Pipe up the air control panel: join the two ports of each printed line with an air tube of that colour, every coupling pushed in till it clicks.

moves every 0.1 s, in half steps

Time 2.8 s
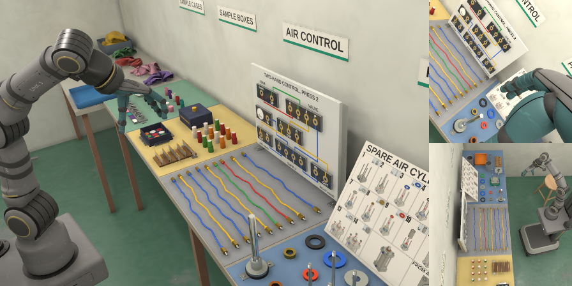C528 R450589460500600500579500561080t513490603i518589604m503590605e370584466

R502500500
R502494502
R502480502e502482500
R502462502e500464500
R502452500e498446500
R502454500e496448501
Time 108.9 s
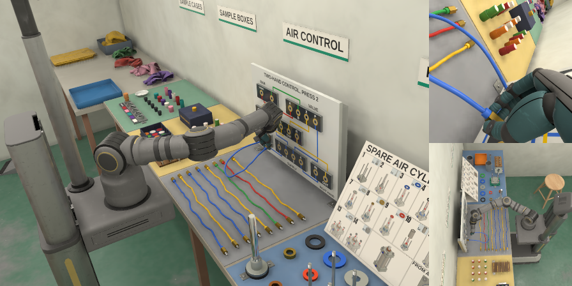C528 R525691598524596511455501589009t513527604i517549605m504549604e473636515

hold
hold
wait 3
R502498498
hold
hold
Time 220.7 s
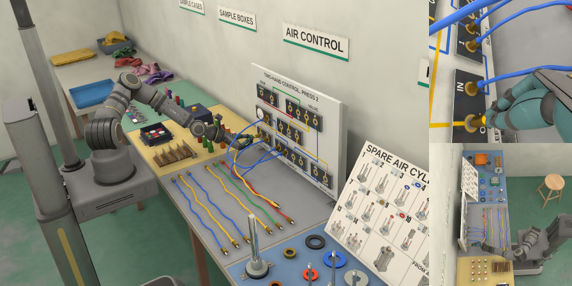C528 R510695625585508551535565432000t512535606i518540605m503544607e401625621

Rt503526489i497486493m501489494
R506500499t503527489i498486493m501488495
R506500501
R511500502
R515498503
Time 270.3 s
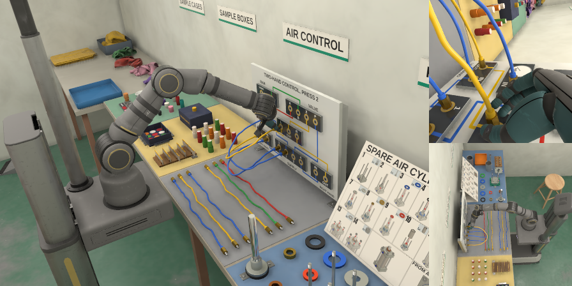C528 R532670594557577529456499590022t513522605i518557605m503556605e452597544

R481510490526498441500
R484510491528498441500
R488510490528498439500
R488510492528500439500
R490510492526500441500
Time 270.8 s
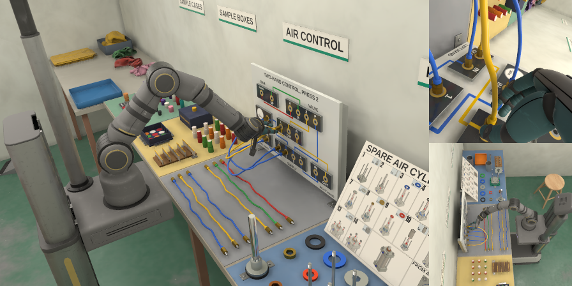C528 R530671593581541542454499589022t513522605i518557605m503556605e451594538

R492508493525502446500
R495506495521500455500
R499504494514500468500
R499502496
R500500498503500493500
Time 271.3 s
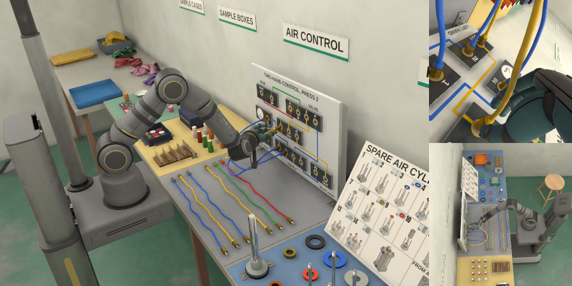C528 R529672592589512545455500589022t513522605i518557605m503556605e456599537

hold
hold
hold
R500500502t500506499i500496500m500495500
R500500502500500502500
Rt500506500i500496500m500495500
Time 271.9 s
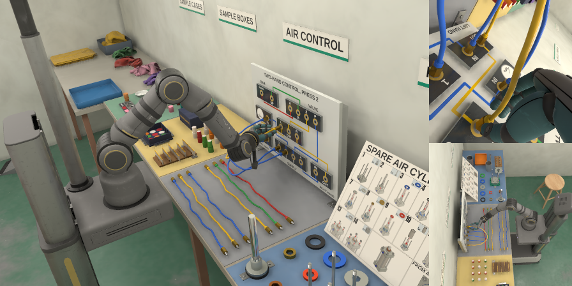C528 R529672592589510545455500589016t513525604i518554605m503553605e456599537

Rt500504500i500496500m500495500
R500500500t500503500i500496500m500496500
Rt500503500i500496500
Rt500506498i499497499m500498499
R502498500t500501500i500498500m500499500
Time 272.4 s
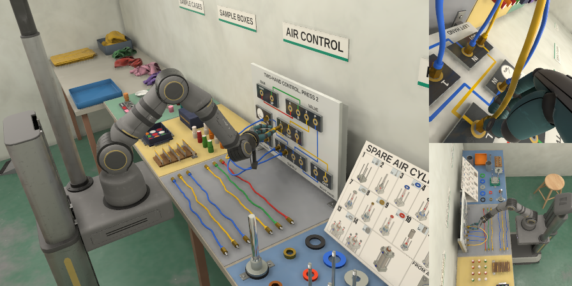C528 R529672592589511545455500589006t513530604i518549605m503548605e456599537

R506496501t500505498i499496499m500498499
R511496502t501514495i499491497m500495498
R513496503t500502500i500499500m500499500
R517496505t500504499i500497499
R520496506t500505498i500496498m500500501
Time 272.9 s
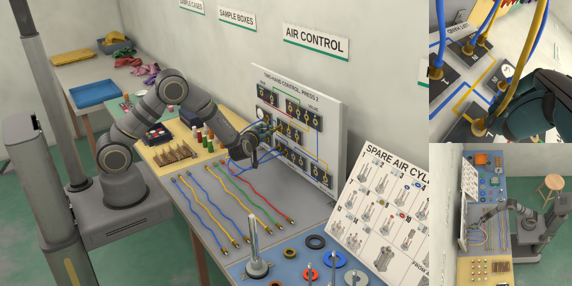C528 R529671592589511545455500589001t514533603i518548605m503545604e456600537

R522496508t500504499i500496499
R522498508
R522498508
hold
R517500505t500507498i499495498
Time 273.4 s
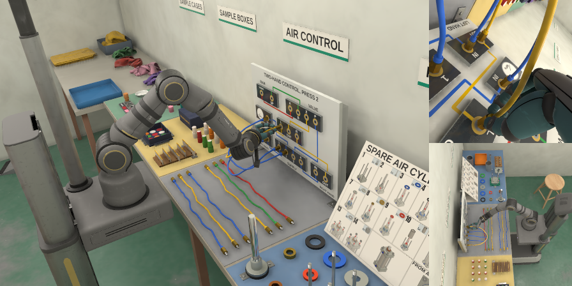C528 R531671593588510545454500589002t514531604i518548605m503544603e457600538

Rt500508497i499495498
Rt500510497i499494498m500499501
Rt500511496m500499500
Rt500512496i499493497
Ri499492497
R515502503
Rt501514494i499491496m501498500
R515504503t501515494i499490496m501497500
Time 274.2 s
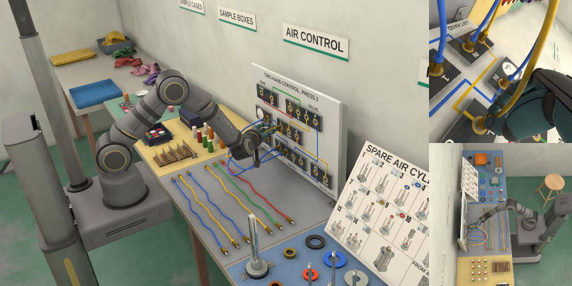C528 R531671593588510545454500589001t514532604i517547605m503545603e457600538

R517504505t501516494
R520504506t501517493i499489496
R522502506t501518492i499488495m500496499
R522502506t501519492i499487495
Rt501520492
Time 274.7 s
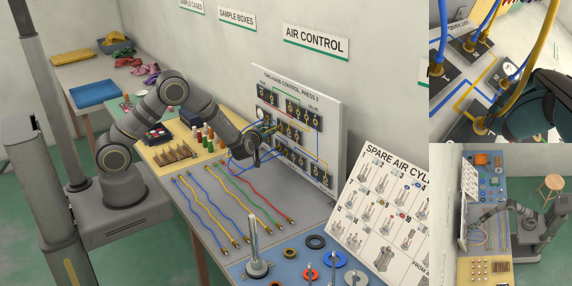C528 R531671593588510546454500589001t515532604i517547605m503544602e457601538

hold
hold
R518500506t500517493i500488495m501497500
R511500506t500514495i500489496m501498501
Rt499511496i501491497m501499501
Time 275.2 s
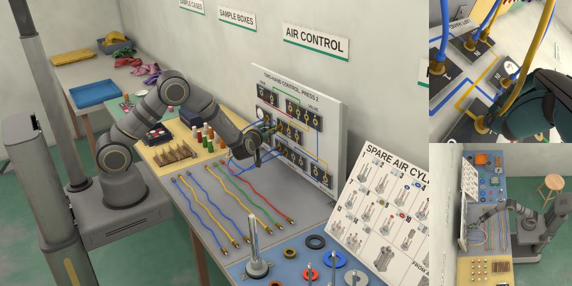C528 R532671593589510545454500589001t516532604i517548605m503543603e457601538

R512500508t499510496i500493497
R514500507t498508497i500494498m500501501
Rt498506498i499496499m500501502
R516500507t498508498i500495499
Rt498512496i499493497m500500501
hold
Rt498510497i499495498m500501502
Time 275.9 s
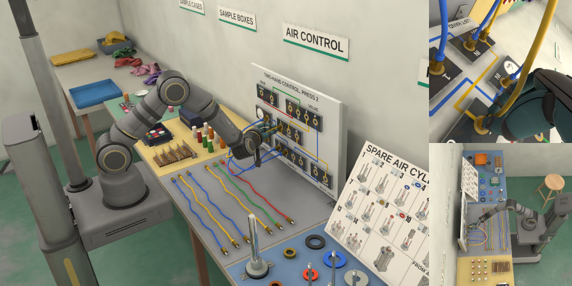C528 R532671594589510545455500589001t516530605i517547605m504542602e457601538

Rt498509497m500502502
Rt498511496i500494498m500501502
R509500504t498509497i500495498m500502502
R502500502t498502499i500501500m500507503
R495500497t497494500i500508500m500512503
R491500496t497492500i500509500m500514503
R487500495t497491500i500509500m500514503
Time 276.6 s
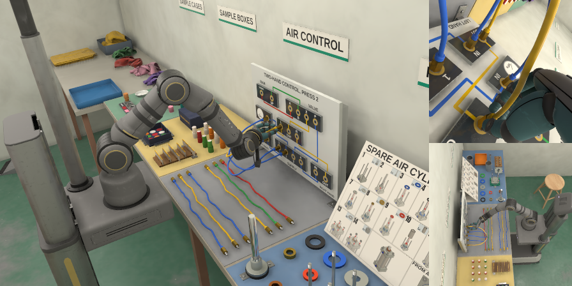C528 R531671593589510545455500589009t514528604i518551605m504548603e457600538

R484500491t499495500i500505500m500507501
R484500491i500502500m500502500
R486500491m500499500
R491500494
hold
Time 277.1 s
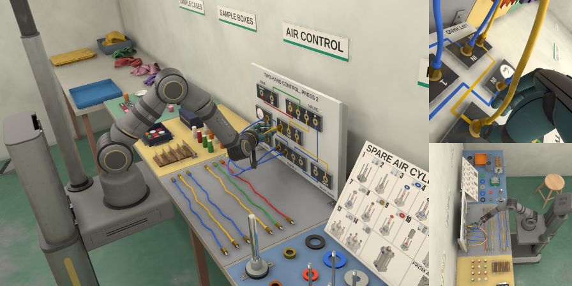C528 R528671592589510545455500589023t513522604i518557605m504557605e456599537

hold
hold
R484486493495500513500
R468470484487500527500
R451456473481502545500
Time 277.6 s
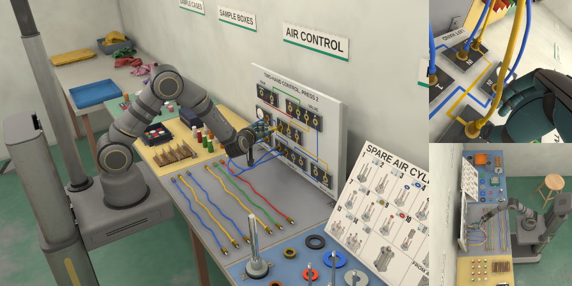C528 R525669590587519544455499589023t513522604i518557605m504557605e453596537

R445452463477506554500
R448458456478514562500
R453466451481520563500
R461474449485526564500
R467480448487530562500
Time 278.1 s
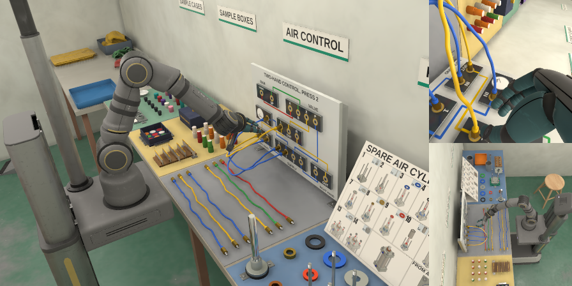C528 R515663581575560530466495594023t513522604i518557605m504557605e435582532

R470484447487532562500
R470488447488532562500
R472488447489532564500
R472490447489532564500
R475492448488532562500
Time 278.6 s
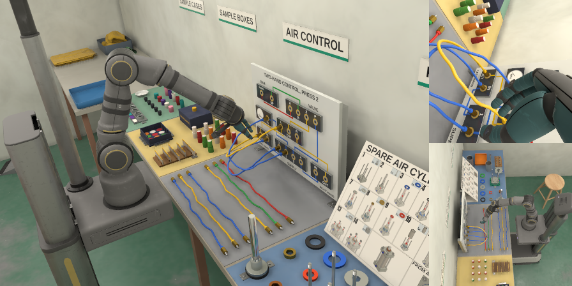C528 R508661569547588510490494599023t513522604i518557605m504557605e427578529

R477492450488530558500
R480494455490526551500
R484496464492522540500
R491498477496514528500
hold
